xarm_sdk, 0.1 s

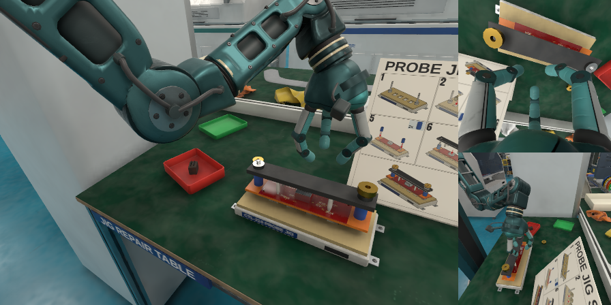R 434 -263 147, 0 0 -100, 31 95 0, 44, tips 0 -30 152, 26 15 152, -26 15 152. Base. Camera 9 -303 408, 73 42 -53, 46 -89 -8
arm.set_servo_cartesian([434.4, -262.9, 147.2, -180.0, 0.0, 162.1])
arm.set_gripper_position(250)
arm.move_thumb(0.0, -30.3, 152.1)
arm.move_index(26.0, 15.0, 152.2)
arm.move_middle(-25.9, 15.0, 152.3)
base.move(0.0, 0.0, 0.0)

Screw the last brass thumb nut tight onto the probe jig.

arm.set_servo_cartesian([449.5, -238.2, 135.5, -179.9, 0.0, 172.2])
arm.move_thumb(0.0, -29.6, 152.1)
arm.move_index(26.4, 15.4, 151.7)
arm.move_middle(-26.0, 15.1, 152.3)
base.move(0.2, 0.0, 0.0)
